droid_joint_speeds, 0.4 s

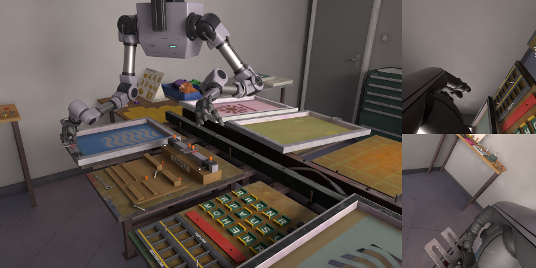R joints 2 3 83 -32 -95 105, 374 -403 39, 0 0 -100, -27 -96 0, 0, tips 14 36 109, 21 54 111, 5 45 62, -12 43 56, -28 40 51. L joints -24 35 132 -11 -51 4, 427 413 282, 42 53 -74, -90 36 -26, 96, tips 15 12 123, 26 -105 124, 5 -106 125, -16 -106 122, -40 -102 103. Torso joints 707. Base. Camera 1434 855 668, -84 -40 -36, -43 90 0

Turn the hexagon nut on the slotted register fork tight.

[-0.22, 0.03, 0.22, -0.03, 0.40, -0.55, 1.00, -0.021, -0.056, 0.033, 0.002, 0.055, 0.040, 0.000, 0.000, 0.000, 0.000, 0.000, 0.000, 0.000, 0.000, 0.000, -0.01, 0.00, 0.00, 0.00, 0.00, 0.00, 0.00, 0.000, 0.000, 0.000, 0.000, 0.000, 0.000, 0.000, 0.000, 0.000, 0.000, 0.000, 0.000, 0.000, 0.000, 0.000, 0.000, 0.000, 0.000, 0.000]
